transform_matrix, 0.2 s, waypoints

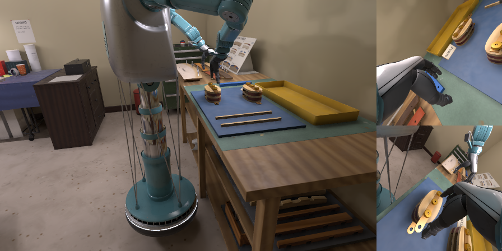R 322 -133 996, 0 1 -100, 21 98 1, 70, tips 15 -11 124, 16 105 124, 6 44 78. L 429 134 1000, 0 0 -100, -85 53 0, 63, tips 15 -7 124, 22 -86 126, 4 -85 126. Base. Camera -218 -1164 1266, 32 85 -41, 93 -37 -5
right matrix: -0.978 0.206 0.001 0.322 0.206 0.978 0.009 -0.133 0.001 0.009 -1.000 0.996; gripper: 0.070; thumb: 0.015 -0.011 0.124; index: 0.016 0.105 0.124; middle: 0.006 0.044 0.078
left matrix: -0.526 -0.851 0.005 0.429 -0.851 0.526 0.000 0.134 -0.003 -0.004 -1.000 1.000; gripper: 0.063; thumb: 0.015 -0.007 0.124; index: 0.022 -0.086 0.126; middle: 0.004 -0.085 0.126
base: 0.000 0.000 0.000

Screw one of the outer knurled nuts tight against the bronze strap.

right matrix: -0.978 0.206 0.000 0.322 0.206 0.978 0.009 -0.133 0.001 0.009 -1.000 0.995; gripper: 0.072; thumb: 0.015 -0.010 0.124; index: 0.015 0.106 0.124; middle: 0.006 0.044 0.074
left matrix: -0.526 -0.851 0.004 0.429 -0.851 0.526 0.000 0.134 -0.003 -0.004 -1.000 1.000; gripper: 0.064; index: 0.021 -0.087 0.126; middle: 0.004 -0.087 0.126
